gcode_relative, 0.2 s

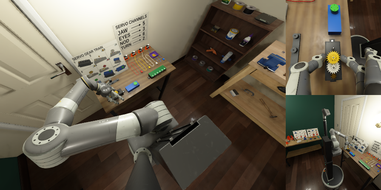R 470 113 64, -3 -48 -88, -100 1 3, 42, tips 0 -34 176, 30 102 174, 0 31 178, -30 95 176. Base. Camera -7 123 821, 38 -24 -89, -54 -84 0

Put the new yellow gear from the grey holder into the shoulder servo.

G91 G1 X-0.1 Y-0.1 Z4.8 A0.0 B0.0 C0.0 S52.1
M100 (thumb) 0.0 -6.8 0.1
M100 (index) 0.0 5.8 -3.5
M100 (middle) 0.0 6.9 0.0
M100 (ring) 0.0 7.1 -4.1
